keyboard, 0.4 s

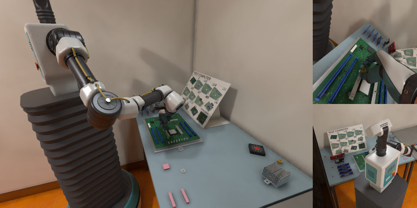R 19 454 703, -1 100 2, -30 -2 95, 11, tips 15 34 124, 24 58 126, 6 61 125, -10 40 66, -22 39 59. Base. Camera 510, -2 41 91, 100 6 0

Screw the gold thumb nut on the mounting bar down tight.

> a1 s1 e30 x11 thumb 1 11 -3 index -1 -6 -2 middle 0 -5 -2 ring 0 0 -5 little 1 0 -5
